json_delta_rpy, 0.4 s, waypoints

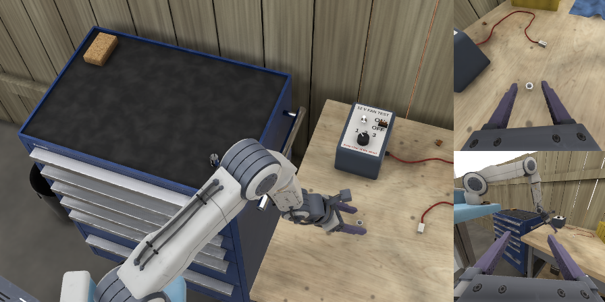R 651 -75 239, -24 97 -7, 97 23 -4, 80. L 771 478 43, 66 16 -73, 23 -97 0, 52. Camera 543 -215 1428, -6 56 -83, 100 -2 -9

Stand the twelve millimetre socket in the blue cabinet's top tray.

{"right": {"position": {"x": -0.2, "y": 0.0, "z": 0.3}}, "left": {"position": {"x": 9.8, "y": 3.5, "z": -20.6}, "rotation": {"roll": 0.0, "pitch": 0.0, "yaw": 0.1}}}
